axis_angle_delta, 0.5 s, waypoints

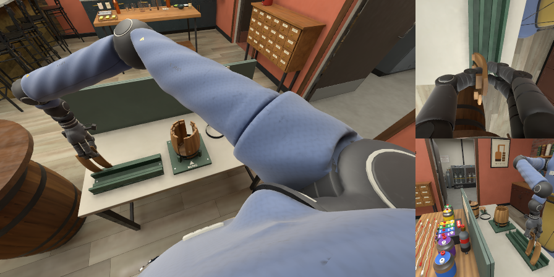R 787 255 227, -18 3 -98, -97 19 18, 3, tips 0 -14 176, 15 11 178, -15 12 178. Base. Camera 126 -38 890, 54 -31 -79, -50 -87 0

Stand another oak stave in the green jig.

position: 1.0 -8.5 5.8; rotation: 0.03 0.07 1.00 9.6; gripper: 0.0; thumb: 0.0 2.2 -1.2; index: 0.0 -1.7 -0.8; middle: 0.0 -1.7 -0.8
base: 0.0 0.0 0.0
